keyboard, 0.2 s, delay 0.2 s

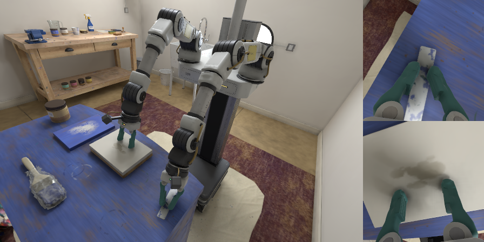R -177 456 487, -18 95 -25, -81 0 59, 50. L 1 485 266, -21 82 -53, -93 0 36, 12. Camera 1357, 5 57 82, 100 -9 0

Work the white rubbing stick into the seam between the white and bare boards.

R> d4 w6 L> d16 w19 e5
